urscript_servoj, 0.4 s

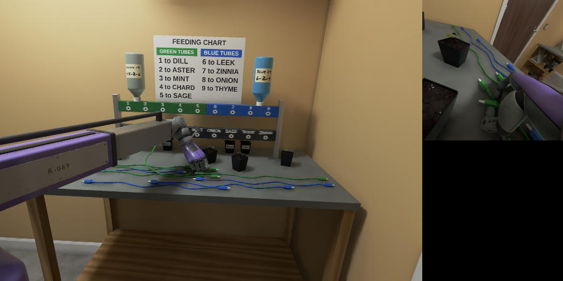R joints -2 88 268 -39 -97 128, 799 -111 -2, 24 -15 -96, -54 -84 0, 8, tips 17 28 104, 18 66 105, 6 36 87, -8 31 78, -18 32 70. Torso joints 570. Base. Camera -4 -509 402, 87 40 -28, 42 -91 3
servoj([-0.0286, 1.5396, 0.268, -0.6842, -1.6949, 2.2301])
rq_move(233)
set_thumb([0.017, 0.028, 0.104])
set_index([0.018, 0.066, 0.105])
set_middle([0.006, 0.036, 0.087])
set_ring([-0.008, 0.031, 0.078])
set_little([-0.018, 0.032, 0.070])
set_torso([0.570])
set_base([0.000, 0.000, 0.0000])

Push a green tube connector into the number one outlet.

servoj([-0.0287, 1.5387, 0.267, -0.6842, -1.6921, 2.2329])
rq_move(242)
set_thumb([0.017, 0.027, 0.104])
set_index([0.018, 0.058, 0.104])
set_middle([0.006, 0.036, 0.086])
set_ring([-0.008, 0.031, 0.077])
set_little([-0.018, 0.032, 0.071])
set_base([0.000, 0.000, 0.0002])
